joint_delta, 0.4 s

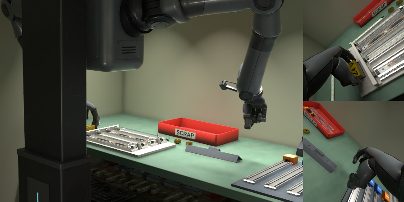R joints 76 93 -125 119 1 -21 101, 486 -314 991, -1 0 -100, 98 18 -1, 19, tips 17 22 107, 26 71 109, 6 44 74, -13 40 67. L joints 20 100 -91 117 -46 -27 138, 337 367 908, 1 0 -100, -100 2 -1, 54, tips 17 -11 124, 27 -82 125, 6 -82 125, -14 -43 56. Torso joints 825. Base. Camera -889 -1035 1331, 75 64 -16, 65 -76 2

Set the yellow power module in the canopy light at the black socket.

Rt500500500i500500500m500500499r500500500 L478476515462409487571485t502475496i499512499m500513497r500500500 B500500500
